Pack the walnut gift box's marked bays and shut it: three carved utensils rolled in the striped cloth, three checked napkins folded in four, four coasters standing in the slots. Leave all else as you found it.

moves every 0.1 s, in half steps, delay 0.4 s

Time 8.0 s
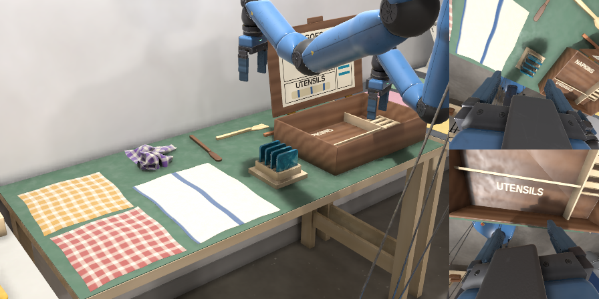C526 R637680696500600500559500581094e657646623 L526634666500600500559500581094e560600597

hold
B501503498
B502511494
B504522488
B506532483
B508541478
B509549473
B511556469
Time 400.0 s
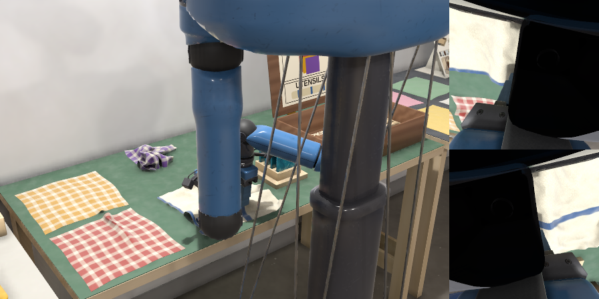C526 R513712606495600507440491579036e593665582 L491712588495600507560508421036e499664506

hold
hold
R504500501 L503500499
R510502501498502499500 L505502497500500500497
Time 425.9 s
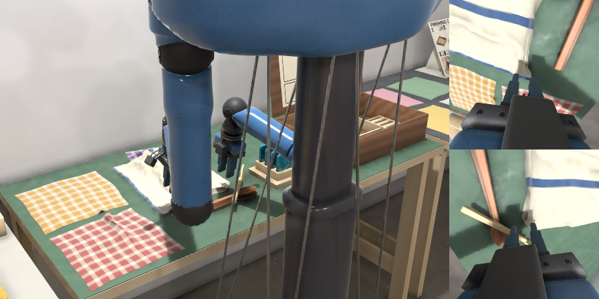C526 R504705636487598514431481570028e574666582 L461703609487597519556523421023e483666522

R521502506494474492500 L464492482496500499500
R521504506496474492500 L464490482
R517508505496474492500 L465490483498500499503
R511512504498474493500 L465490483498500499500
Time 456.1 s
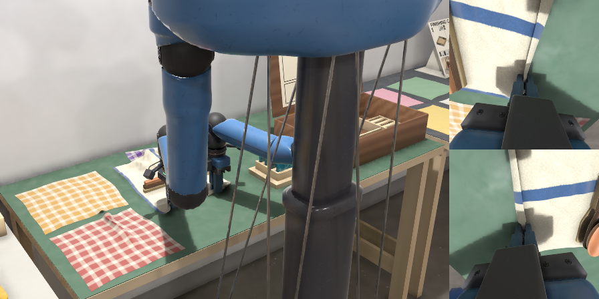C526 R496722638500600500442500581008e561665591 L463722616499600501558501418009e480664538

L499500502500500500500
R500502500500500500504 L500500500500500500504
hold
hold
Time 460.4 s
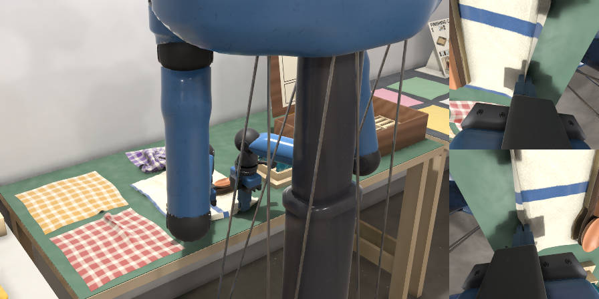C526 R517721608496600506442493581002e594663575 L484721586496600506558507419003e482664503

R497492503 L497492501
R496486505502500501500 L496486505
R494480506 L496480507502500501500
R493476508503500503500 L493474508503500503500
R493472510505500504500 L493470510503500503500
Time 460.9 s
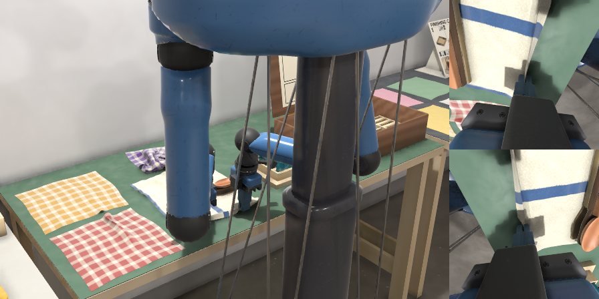C526 R517720608496600506442493581002e594662575 L484720586495600506558508419003e482664503

R493470510505500504500 L493468510505500504500
R493470510505500504500 L493468510505498504500
R493470510505500504500 L493470510505500504500
R492472512 L490472514505500504500
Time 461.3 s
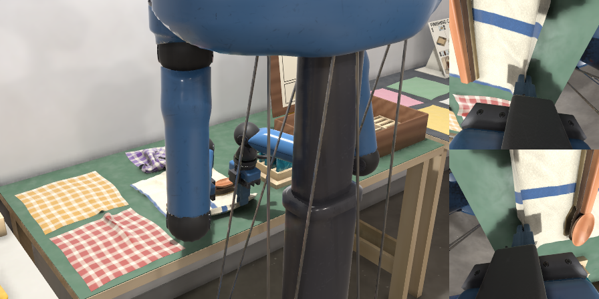C526 R516716610495600508442490581002e593663575 L483716588494600508557510419003e482664504

R489474515504500501500 L490474514503500503500
R488476517504500501500 L489472515503500503500
R488476517503500503500 L488474517
R488476517503500503500 L486478519
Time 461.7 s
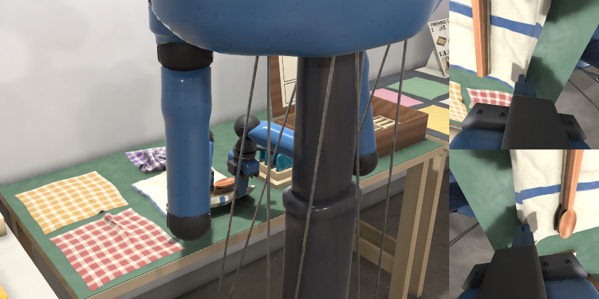C526 R514709612492599511442486580002e592663575 L481709590492599512557514419003e483664505

R486478519502500501500 L485482521
R485482521 L485484522
R485484522499500497500 L482486524
R483484522 L482488524498500499500
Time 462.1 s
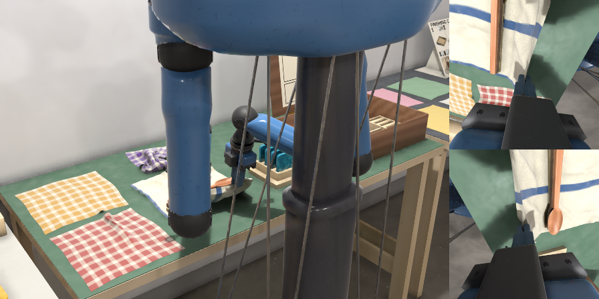C526 R511704616490599514443483580002e589664576 L479703594490599514557517420003e483665508

R483488522498500499500 L483490522496500499500
R484490524496500499500 L482492524497500497500
R484490524497500497500 L484492524495500496500
R484494524495500494500 L482494524495500496500
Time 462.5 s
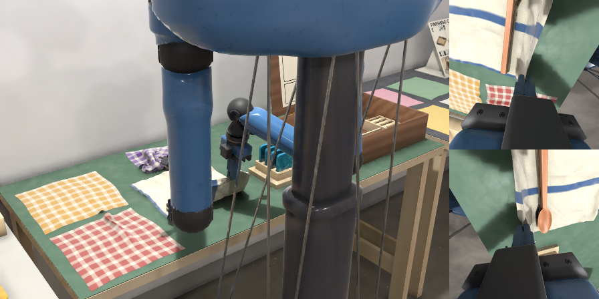C526 R508700621491599513442484580002e583665578 L475700599490599513557517420003e484665514

R482496524495500496500 L482498524495500496500
R482498524495502496500 L482502524495500496500
R484500524495500496500 L482504524493500496500
R485504522495500496500 L482506524493500496500
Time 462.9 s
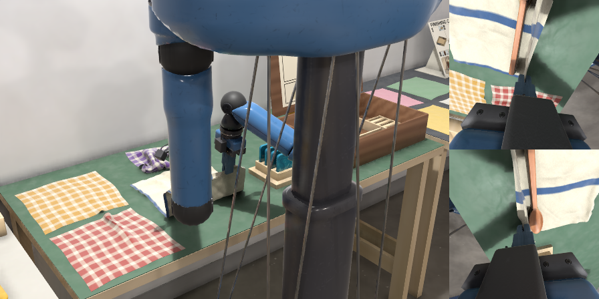C526 R505698626492599511442487580002e576666581 L471698604493599510557512419003e483666522

R485508522494500494500 L485508522493500496500
R483508522494500494500 L485512521493500496500
R483510520493500496500 L485516521494500494500
R486514519493500496500 L486518519494500494500
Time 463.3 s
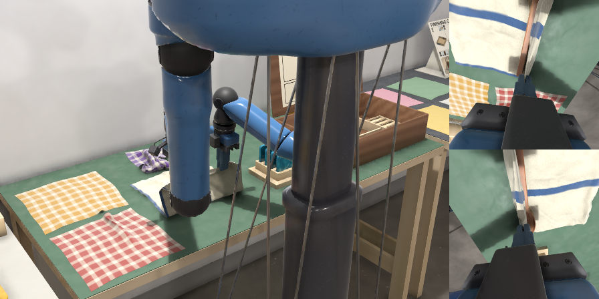C526 R501698631495600506442492581002e568666586 L467699610496600505558506419003e482665531

R488518519494500494500 L486520517493500496500
R488520517494500494500 L490522514493500496500
R489522515493500496500 L492524512493498496500
R492524512493500496500 L493526510495498496500
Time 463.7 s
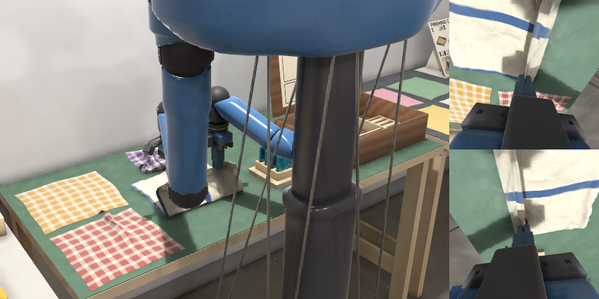C526 R497700636499600501442499581002e561665591 L464702615501600499558499418003e480664539

R495526509495500496500 L496528505495500496500
R496528505495500496500 L500530500
R497524503495500496500 L500528500499500497500
R500520500 L501524498499500497500
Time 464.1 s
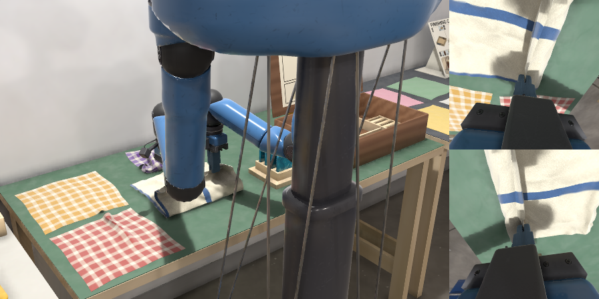C526 R495705640504600495442506581002e556664595 L462707618504600494558493419003e478663544

R500516500498500499500 L500516500498500499500
R500510500 L500510500
R500504500
hold
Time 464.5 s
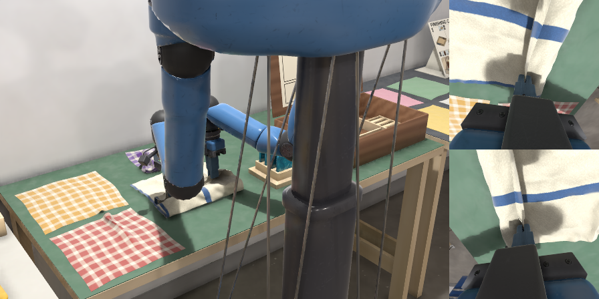C526 R494711641507599491442511581002e553663598 L462714618506599491558489419003e477662546

hold
hold
R499500502501500498521 L500500500498500499521
R499502504 L497502501
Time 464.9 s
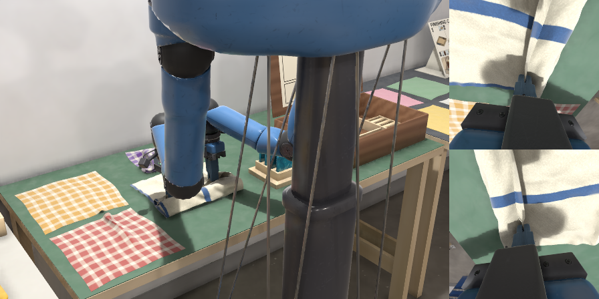C526 R494713641506599491442511581002e553663598 L462716618506599491558489419003e477662546

R496502507 L494502506
R493502510 L493502510
R493502510 L492502512
R493504510 L493504510
R493508510 L493504510
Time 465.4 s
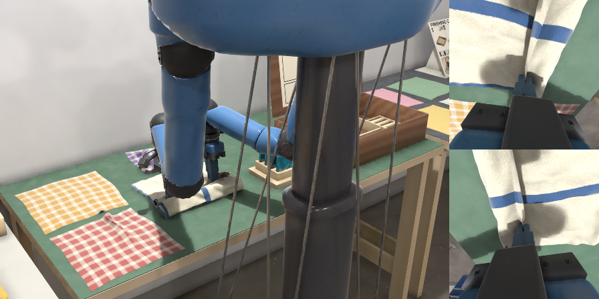C526 R494713641507599491442512581002e553663598 L461716618506599490558488419003e477662547

R492512512 L493506510
R492514512 L492506512
R490510512 L490504512
R490506512 L490502512
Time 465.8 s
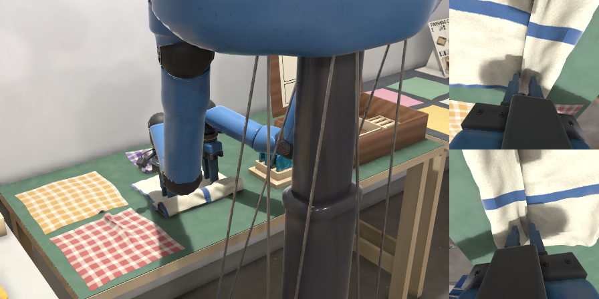C526 R492714644507599491442512581023e551662600 L460717621507599490558488419024e476661549

R493500510 L493500510
R493494508 L495496509
R496490507 L496490507
R496482507 L494480506
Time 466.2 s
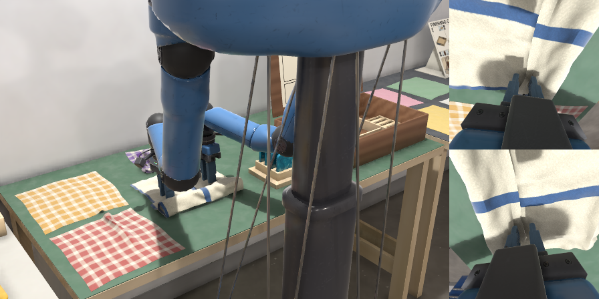C526 R490717646507599491442512581023e548661602 L458718624506599490558488419024e475660552

R492474512499500502503 L490472512502500501503
R487472521501500503500 L487472521504500501500
R484474531505500504506 L483474528505500504506
R482482538507500504500 L479478535507500504500
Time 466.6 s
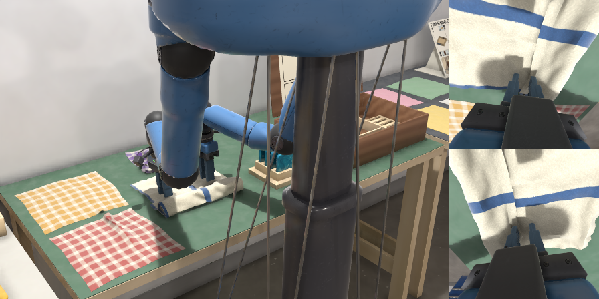C526 R489715648507599491442512581023e547660604 L456717626506599490558488419024e474659554

R483486543509500505505 L476484539508500507503
R482488545508500507500 L476484539508500507500
R483488543508500507500 L476484537508500507500
R484488539508500507500 L479486535508500507500
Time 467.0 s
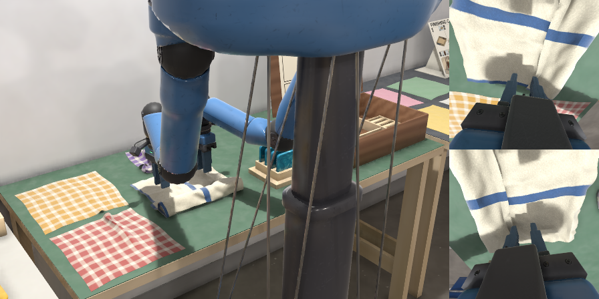C526 R486710654505600493442509581029e544659606 L453711631505600493558492419030e473658558

R486492533509500505503 L482488530507500504503
R490494524507500504500 L487490521505500504500
R494496513 L492494512503500503500
R498496506 L496498505
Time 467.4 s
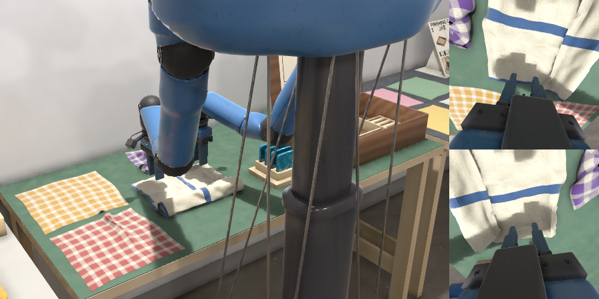C526 R482707663501600499442501581032e541656611 L448708639500600499558500419033e471655563

R499498502
hold
L500498500
hold
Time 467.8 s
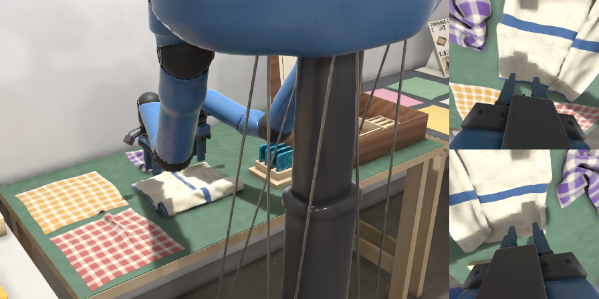C526 R480706668498600503442497581035e540655613 L445706644498600503558504419036e470653566

hold
R499502502 L499502502
R497504503 L496504505
R495508509500502500500 L493508510500502500500
R491512514498502499497 L491512516499502497497
R490516518498502499500 L490516520499502497500
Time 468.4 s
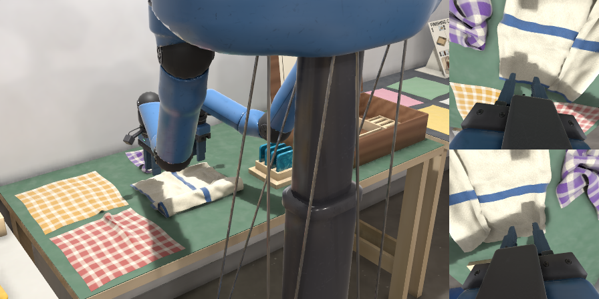C526 R480706668498600503442497581035e540655613 L445706644498600503558504419036e470653566

R490520520498502499500 L487518523498502499500
R487520521498504499500 L487520523498502499500
R488518519499504497495 L487518523498502499497
R490520518 L489518522
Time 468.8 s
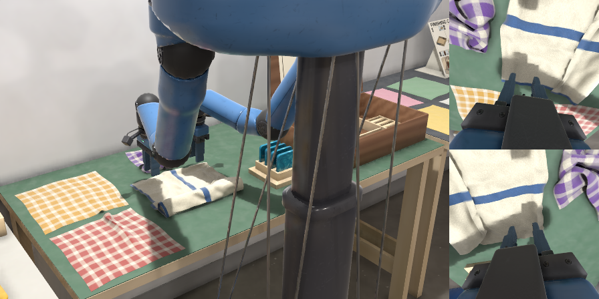C526 R478708671499600502442498582035e538654615 L443708646499600502557503418036e469651568

R491522516 L490520520500502500500
R495524511500500500500 L491524514
R496526505 L495528509
R497526501 L497528503
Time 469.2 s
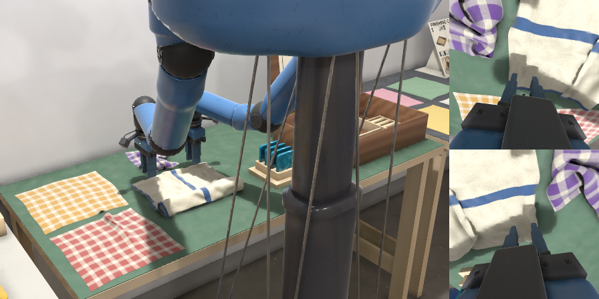C526 R476713675500600501444499583029e534650619 L441713652499600500556501417030e466646575

R497522501 L497524501
R500516500 L499516502
R500510500 L500510500
hold
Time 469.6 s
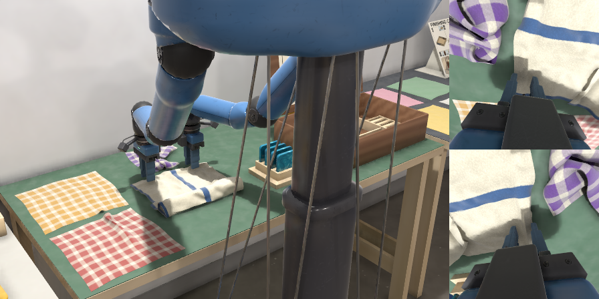C526 R475719677500600500444500583029e531647622 L439719654499600500555500417030e464641580

hold
L500502500
hold
R503502499500500500495 L500502500500500500495
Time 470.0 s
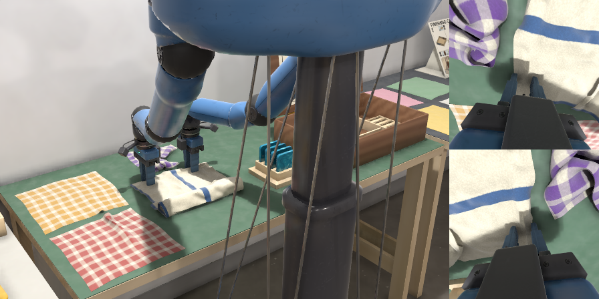C526 R474722678500600501444500583029e530646623 L439722655499600500555501417030e463640582

L501502498
R503502497498500499494 L503502497500500500494
R503502497498500499495 L503502497
R503502497 L503502497498500499494
R504502495500500500495 L504502495
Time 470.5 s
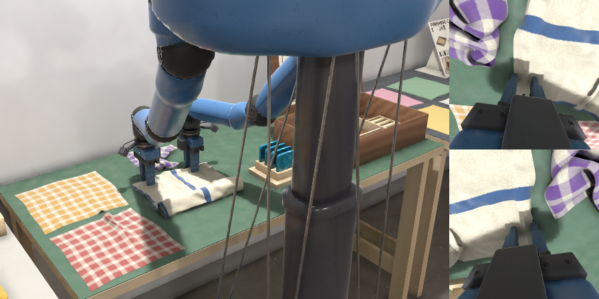C526 R474722678500600501444499583027e531646623 L439722655499600501555501417030e463640582

R504502495 L504502495500500500494
R504502495500500500495 L504502493
R504502495 L504502493500500500496
R504502495500500500497 L504502495
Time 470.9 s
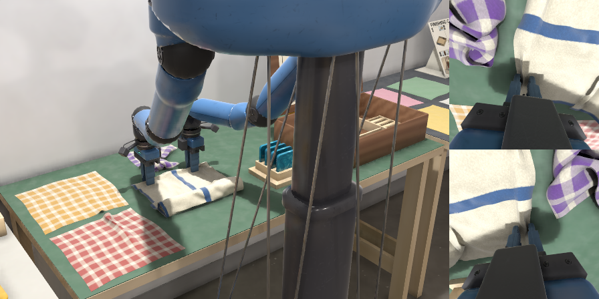C526 R475722677500600500444500583015e531647623 L439722654499600500555500417018e464640581

L503502497500500500497
R501502496500500500497 L503502497
hold
hold
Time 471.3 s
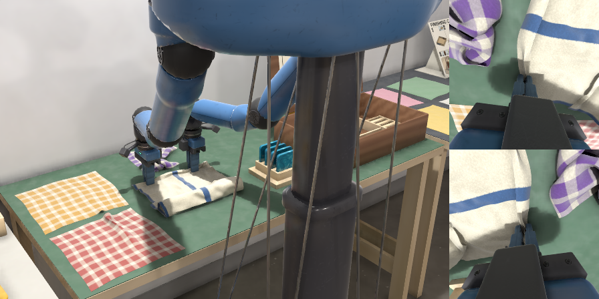C526 R476722676500600501444499583006e532648621 L440722653499600501555501417006e464642580

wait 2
R500498500 L501498498
R501494498 L501492498
R503484497502500501500 L503482497502500501500
R504474495 L504472495
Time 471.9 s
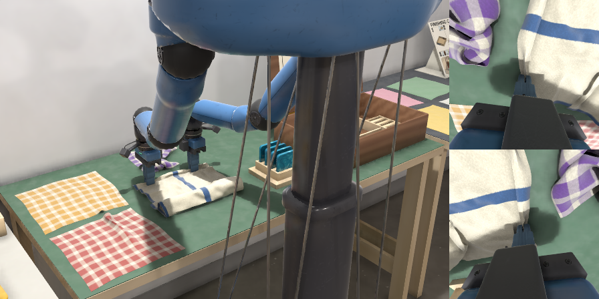C526 R476722675500600501444499583002e533649621 L440722653499600501555501417002e465643579

R505466491503500503500 L507468490504500501500
R507464490503500503500 L507464490503500503500
R507464490504500501500 L508464488503500503500
R507464490504500501500 L507462490503500503500
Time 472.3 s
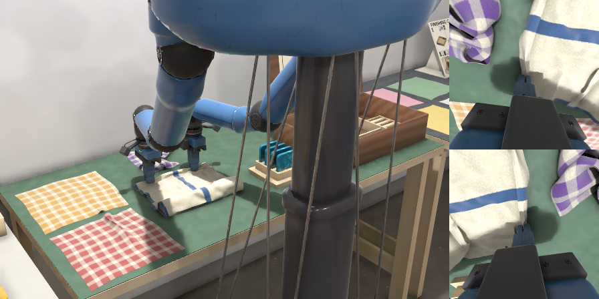C526 R476719675499600501444499583002e534649620 L441720652499600501555502417002e465645577

R507466490505500504500 L508464488503500503500
R508466488505500504500 L509466486505500504500
R509466486503500503500 L509466486
R509466486503500503500 L510466486504500501500
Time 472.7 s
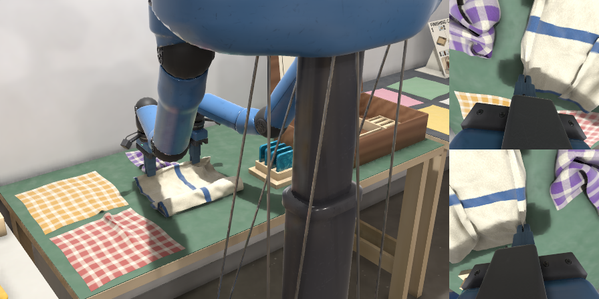C526 R478711673498600504445495583002e537653616 L442711650497600504555505417002e467649572

R510468486504500501500 L511468485505500504500
R511468485504500501500 L512468483
R512470481503498503500 L514470481503500503500
R512470481505498504500 L515470479505498504500
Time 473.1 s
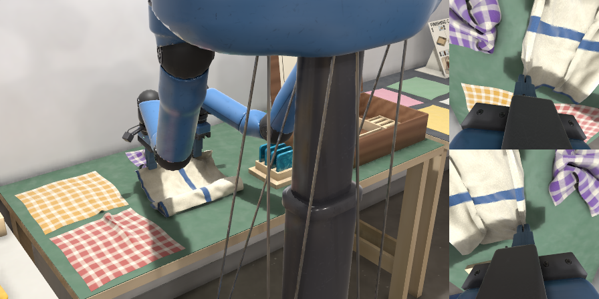C526 R479704670495600508445491583002e540656612 L444704647495600508555509417002e470653567

R512470481505500504500 L515472478
R515474478504500501500 L515474478504500501500
R515476478504500501500 L516476476503500503500
R517478478503500503500 L516476476505500504500
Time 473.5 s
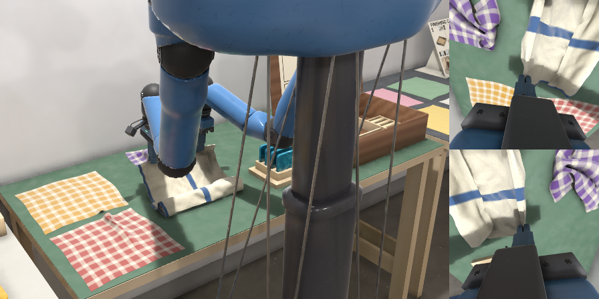C526 R482697666493599511444487582002e544658609 L447697643492599511555514418002e472655562

R518478476503500503500 L518478474503500503500
R518478474503498503500 L518480474503498503500
R516480474505498504500 L519482472503498503500
R519484472 L519484472504500501500
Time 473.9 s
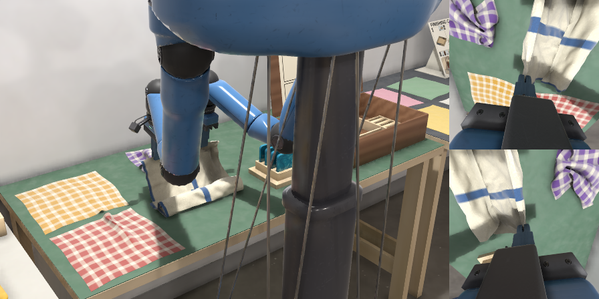C526 R485691662491599514445483581002e547660605 L450691638490598514555517418002e474658557

R519484472504500501500 L521484473504500501500
R519484472505500504500 L521486471503498503500
R520488470505498504500 L520488470505498504500
R521490471503498503500 L520490469505500504500
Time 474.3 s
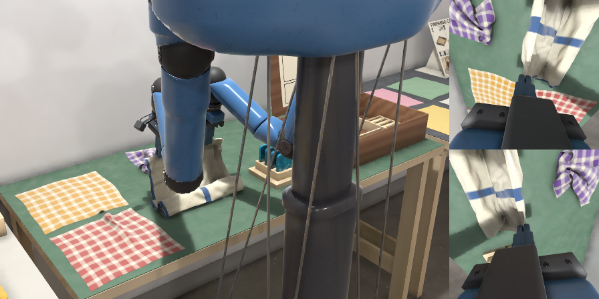C526 R489687656488598517444479580002e552662600 L454687632488598517555521419002e477661551

R521492471503500503500 L522492469503500503500
R520494470504500501500 L522494469503498503500
R520496470504498501500 L522496469503498503500
R520498469503498503500 L522498469503500503500
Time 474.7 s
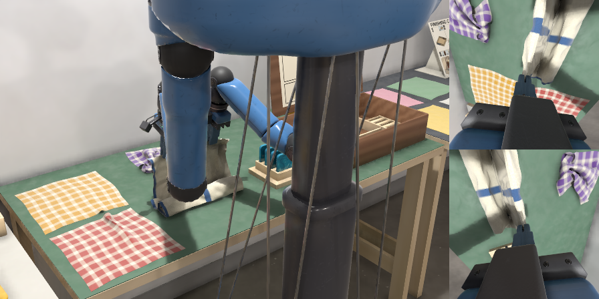C526 R493684650486597521444475579002e557664595 L459684625486597521556525421002e479663544

R522500469503500503500 L522500469504500501500
R522502469503500503500 L522502469504500501500
R521504471 L522504469
R521506471502500501500 L520506469501500503500
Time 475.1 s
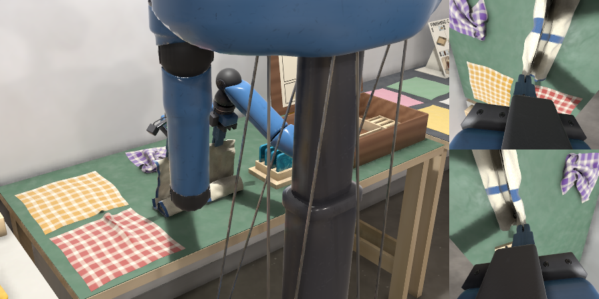C526 R498682643484596523444472578002e563665590 L463682618483596523555529422002e481665536

R520508470502500501500 L520510470
R520510470501500503500 L521512471502500501500
R519514472501500503500 L520514470504500501500
R519516472504500501500 L519516472
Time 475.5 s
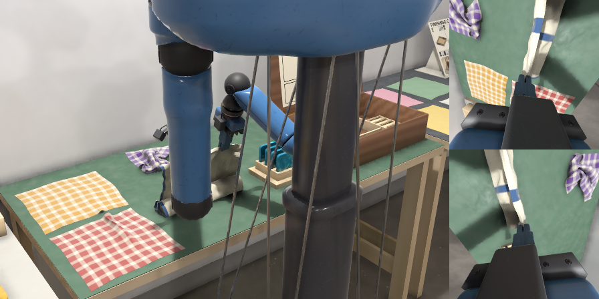C526 R503683636482595525445469577002e571666584 L468683611482595525555531422002e483666528

R516516476 L518516474502500501500
R513514479501500503500 L515514479
R510510486 L509510486502500501500
R507506492 L505506491
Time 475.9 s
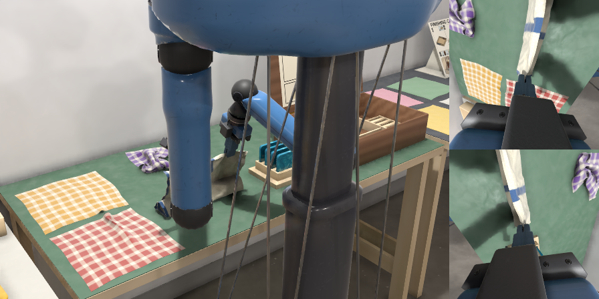C526 R507686630481595527445467577002e579665579 L473686605481594527555533423002e483666518

hold
hold
hold
hold
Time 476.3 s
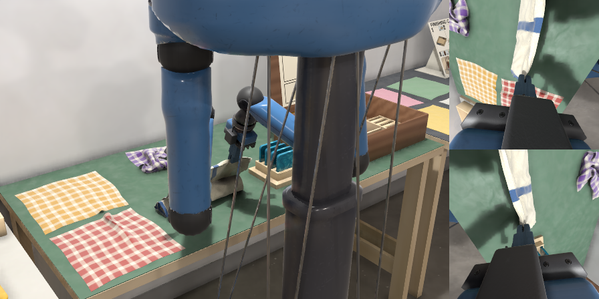C526 R510688626480594528446466577002e587664576 L475689601480594528554535424002e483665511

R500500500
L503500499
R501502498 L503502497
R504506495 L504506495
R507512490 L507512492
R511518485 L509518486
R512524483 L512522483
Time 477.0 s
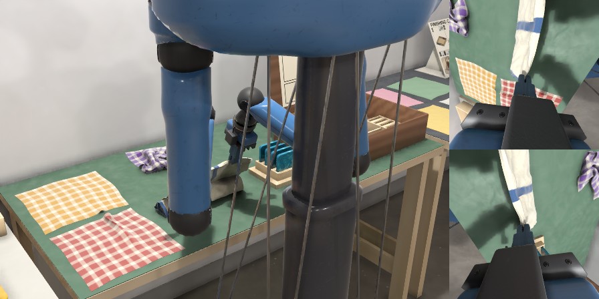C526 R510689626480594528446466577002e587664576 L476689600480594528555534424002e483665511

R512526483 L512526483
R512528483 L511528485
R511528485 L509530484
R508530488 L509530486
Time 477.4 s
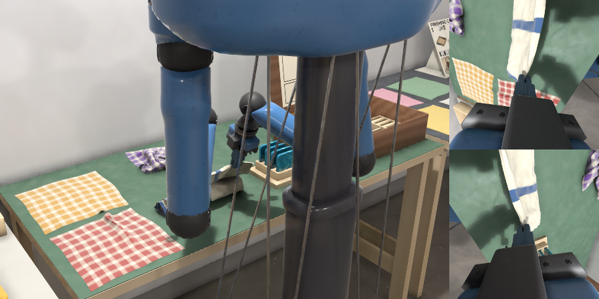C526 R511692623480594528446466577002e591663575 L477692598480594528555534424002e482665508

R507532490 L508532488
R505532489 L507532492
R505532491 L505532491
R504534493 L504532493
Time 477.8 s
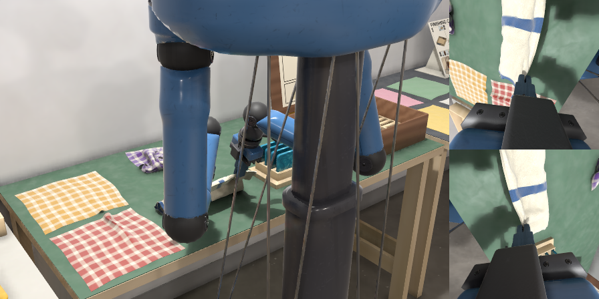C526 R514698620480594528446466577002e597661573 L480699594480594528555534424002e481664502

R503534497 L503534497
R501534498499500497500 L501534498498500499500
R498534499497500497500 L498534499495500496500
R497534503495500496500 L497534503495500496500
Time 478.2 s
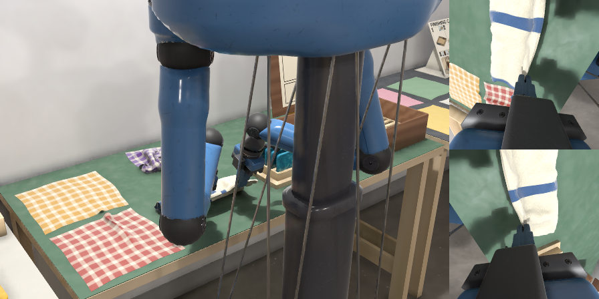C526 R515706618480594528446466577002e600660573 L481706592480594528554534424002e479663498

R496532507493500496500 L496532507495500496500
R495526509495500496500 L495528509495500496500
R494522506495500496500 L493522508495500496500
R496516505 L494514505497500497500
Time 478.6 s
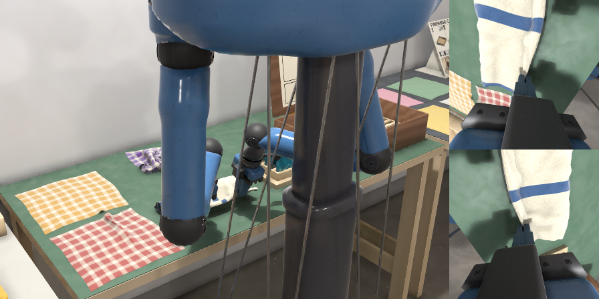C526 R515714617482595526445468577002e600660573 L481714592482595526555532423002e480663498

R499508504498500499500 L499508504499500497500
hold
R500500500 L500500500
hold
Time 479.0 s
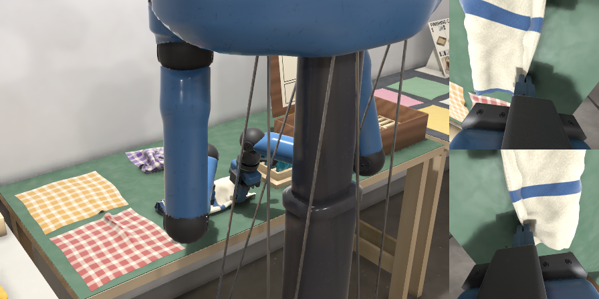C526 R514720619485596522444473579002e596662573 L480720594484596522556527422002e481663501

hold
R501500498500500500524 L501500498500500500524
R504500495 L504500495
R507500492 L507500492
R507500490 L507498490
R508500488 L508498488
